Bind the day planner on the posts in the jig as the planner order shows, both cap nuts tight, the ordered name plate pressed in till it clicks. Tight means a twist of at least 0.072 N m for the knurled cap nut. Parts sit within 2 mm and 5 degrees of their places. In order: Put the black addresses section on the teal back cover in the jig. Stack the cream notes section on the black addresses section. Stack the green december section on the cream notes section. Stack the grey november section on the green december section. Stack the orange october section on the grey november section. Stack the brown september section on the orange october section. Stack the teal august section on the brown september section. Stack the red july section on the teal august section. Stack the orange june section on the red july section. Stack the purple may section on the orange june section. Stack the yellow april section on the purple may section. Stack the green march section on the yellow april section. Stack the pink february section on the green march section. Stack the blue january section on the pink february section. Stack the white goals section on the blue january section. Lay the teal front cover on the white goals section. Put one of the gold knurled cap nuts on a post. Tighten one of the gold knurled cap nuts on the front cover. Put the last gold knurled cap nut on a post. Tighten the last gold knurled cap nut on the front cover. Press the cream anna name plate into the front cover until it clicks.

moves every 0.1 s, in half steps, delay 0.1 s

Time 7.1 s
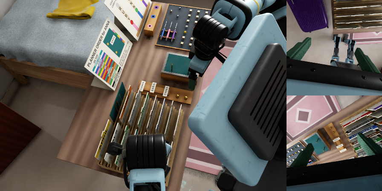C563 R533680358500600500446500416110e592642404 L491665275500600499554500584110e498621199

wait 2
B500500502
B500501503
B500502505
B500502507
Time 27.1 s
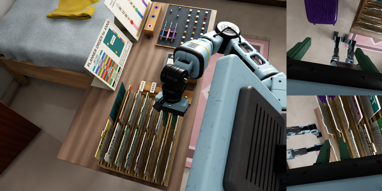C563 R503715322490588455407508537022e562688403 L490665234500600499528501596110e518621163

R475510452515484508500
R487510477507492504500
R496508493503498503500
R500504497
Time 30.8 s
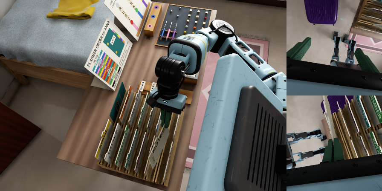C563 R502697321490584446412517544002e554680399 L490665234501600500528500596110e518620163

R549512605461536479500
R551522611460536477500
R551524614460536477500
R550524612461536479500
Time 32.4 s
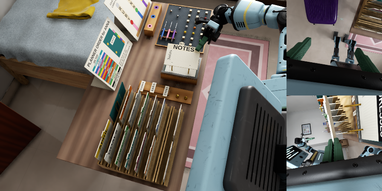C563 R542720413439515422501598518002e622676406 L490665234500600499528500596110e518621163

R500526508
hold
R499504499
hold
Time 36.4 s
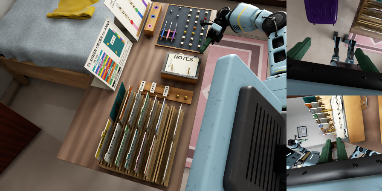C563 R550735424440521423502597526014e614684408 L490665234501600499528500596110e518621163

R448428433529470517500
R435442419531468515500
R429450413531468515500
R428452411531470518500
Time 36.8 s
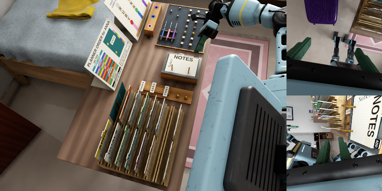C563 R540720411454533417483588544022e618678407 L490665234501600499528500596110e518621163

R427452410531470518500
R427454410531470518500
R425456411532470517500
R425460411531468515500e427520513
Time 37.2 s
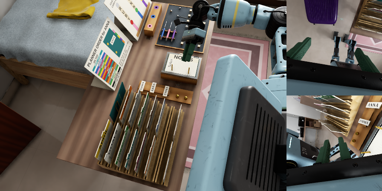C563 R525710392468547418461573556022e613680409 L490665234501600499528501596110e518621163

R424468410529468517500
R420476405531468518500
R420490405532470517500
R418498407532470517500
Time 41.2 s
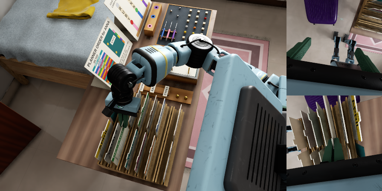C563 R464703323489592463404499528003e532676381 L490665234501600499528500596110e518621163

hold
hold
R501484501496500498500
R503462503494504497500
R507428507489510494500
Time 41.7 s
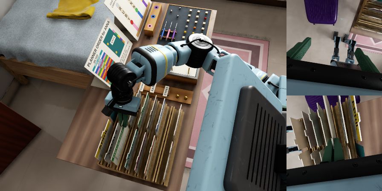C563 R464702323489592462404500528003e532676381 L490665234501600499528500596110e518621163

R514404509483516491500
R525402521478520488500
R534422534475524485500
R548464551471526483500
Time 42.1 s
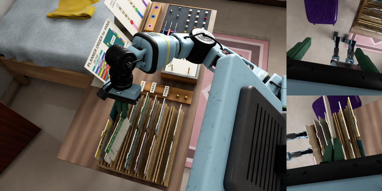C563 R467684326490588453408510537003e534669382 L490665234501600499528500596110e518621163

R563502567468528483500
R571530579465530483500
R575540583464530482500e618556576
R576546585465530480500e627546565
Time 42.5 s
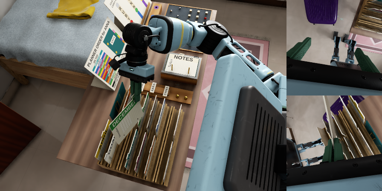C563 R479682339488576437420530552003e549676396 L490665234501600499528500596110e518621163

R576546585465532480500
R575544586465532480500
R573542587467530482500
R573544587467530482500
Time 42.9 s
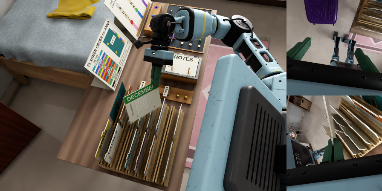C563 R495691357481560422439555557003e577685408 L490665234501600500528500596110e518621163

R572544586465530480500
R572544586465530480500
R572544589467532482500
R573544590467532482500
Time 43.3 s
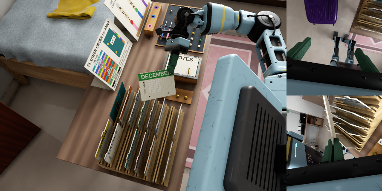C563 R511701376470543415461576552003e603684410 L490665234501600500528500596110e518621163

R573544590467530482500
R573544590467530482500
R571544590467530482500
R569544589467530482500e526492492
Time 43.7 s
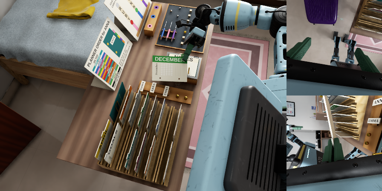C563 R527710395454527415483591538003e618677408 L490665234501600500528500596110e518621163

R567546583471528483500e513502496
R553544565476522486500e503508500
R537544545483516491500
R516534523490508495500
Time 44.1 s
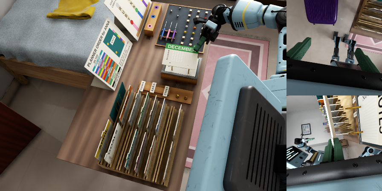C563 R540719413439515422501598519003e621676407 L490665234501600499528500596110e518621163

R505524509
R500512500
hold
hold
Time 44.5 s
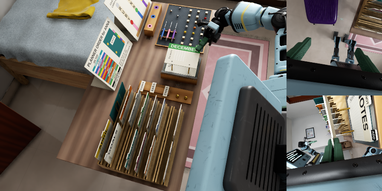C563 R543724416437513424504599514003e619678407 L490665234501600499528500596110e518621163

hold
R500504500
R500510500
R501518499
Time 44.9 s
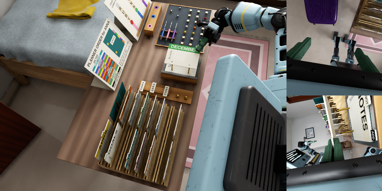C563 R543725416437513424504599514003e619678407 L490665234501600499528500596110e518621163

R501520499
R500518500
R500516500
R500516500
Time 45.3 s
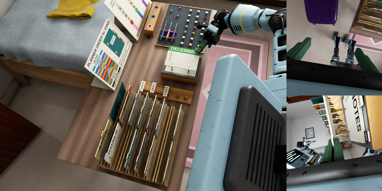C563 R543729416437513423503599514003e618680408 L490665234501600499528500596110e518621163

R500514500
R500512500
R499508499
R499504499
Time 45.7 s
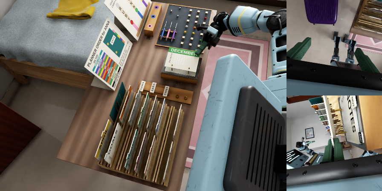C563 R543732416437513423504599514003e617682408 L490665234501600499528500596110e518621163

hold
hold
R500508500
R500518500
R500528500
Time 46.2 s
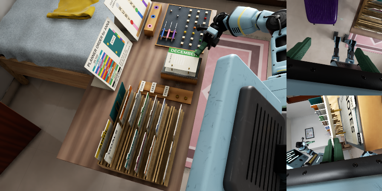C563 R543733416437513423504599514003e616682408 L490665234500600499528500596110e518621163

R500534500501500499500
R500530500
R499522499503500500510
R501510499504500499500
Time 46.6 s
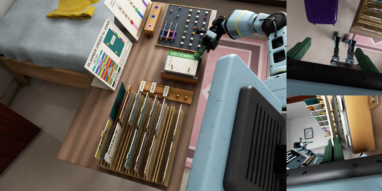C563 R543739416437514424504599515003e614686408 L490665234501600499528500596110e518621163

R501500499506500497500
hold
hold
hold
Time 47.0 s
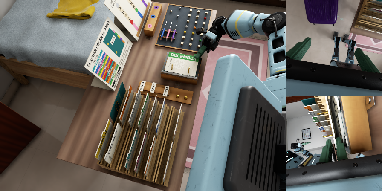C563 R543740416437517424505598518013e614685408 L490665234501600499528500596110e518621163

R505500509
R514500517
R524500529501500501500
R533496538
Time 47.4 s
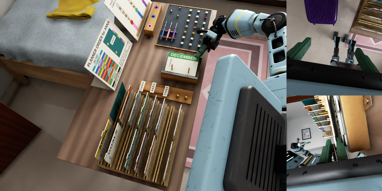C563 R544740417437517424505598518013e614686408 L490665234501600499528500596110e518621163

R530476535508492503500
R519454520515484508509
R496432496525476515500
R471420472533468518500
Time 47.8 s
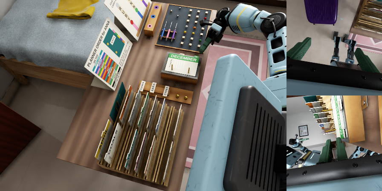C563 R550735424441520422501597524018e613686408 L490665234501600499528500596110e518621163

R451422453538464520500
R437432441539462521500
R426438435539462521500
R423442432539464521500
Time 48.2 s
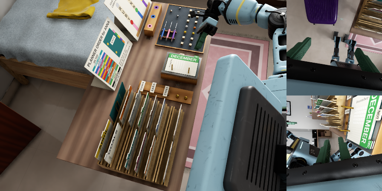C563 R541719415458534416478586546022e615680408 L490665234501600499528500596110e518621163

R422444434539464521500
R422446434538462520500
R419456431538462520500e426510509
R415470429539462521500
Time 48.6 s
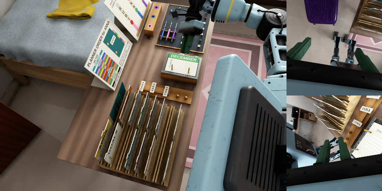C563 R524707401475553419451565558022e605683410 L490665234500600499528501596110e518621163

R412482429537464522500
R409496426537464522500
R408500428539462521500
R406500426539462521500
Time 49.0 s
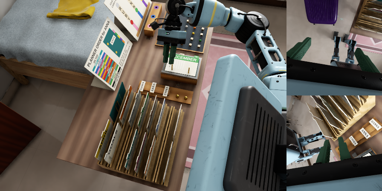C563 R505703386486571431427539556022e586684410 L490665234500600499528501596110e518621163

R405500427539464521500
R408502430539464521500
R419504439533468518500
R434508450526476514500
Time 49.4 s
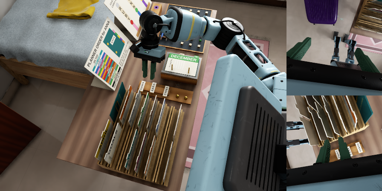C563 R485703370490587451409512539022e562683403 L490665234500600499528501596110e518621163

R459512470517486509500
R479512487508492506500
hold
hold
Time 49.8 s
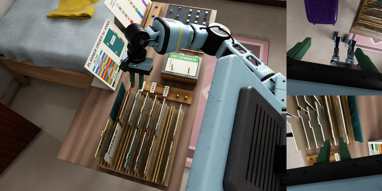C563 R475705363489592462404500528022e551682397 L490665234501600499528500596110e518621163

R500500500
hold
R500502500
R501514499
R503530500
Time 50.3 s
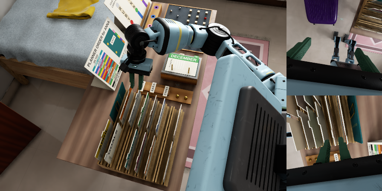C563 R475706363489592462404500527022e551682397 L490665234501600499528500596110e518621163

R501548501
R501558501e514518506
R501550501
R501534501
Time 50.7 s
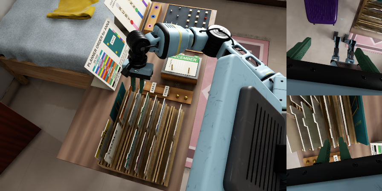C563 R475715363489592462404500527022e553686398 L490665234501600499528500596110e518621163

R501518499
hold
hold
R500498500501502499478
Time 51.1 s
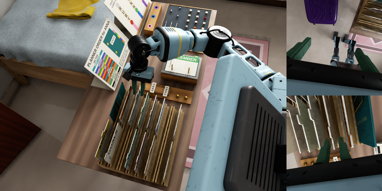C563 R476720363489592462404500527022e554688399 L490665234501600499528500596110e518621163

hold
R500500500500500500500
hold
R500498500
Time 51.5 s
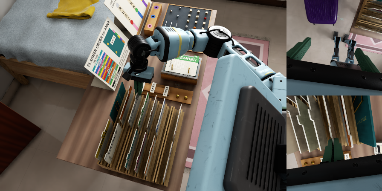C563 R476719363489592463404500528002e554687399 L490665234501600499528500596110e518621163

R500486500
R500468500
R500444500
R499430499
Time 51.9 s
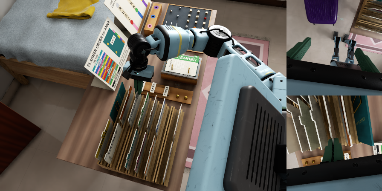C563 R476716363489592463404500528002e554686398 L490665234501600499528500596110e518621163

R499438499
R500458500
R501480501
hold
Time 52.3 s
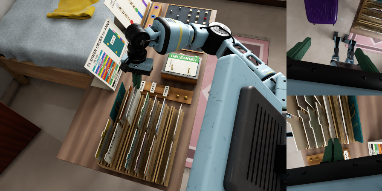C563 R476704363489592463404500528002e551681397 L490665234501600499528500596110e518621163

R500500500
hold
R500498500
R501484501499502499500
R504464502496504498500
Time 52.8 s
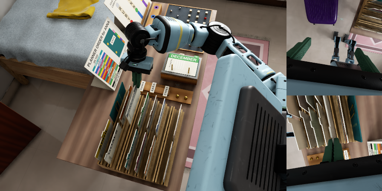C563 R476703363489592463404500528002e551680397 L490665234501600499528500596110e518621163

R508432503490508495500
R514408506485514492500
R524406514478520488500
R535426522472526485500
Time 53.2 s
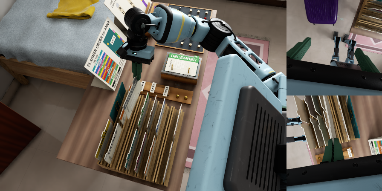C563 R478687364490589456407507536002e550675397 L490665234501600499528500596110e518621163

R550470536467532482500
R564514545461534479500
R573546552457538477500
R576560555456540476500e622544542
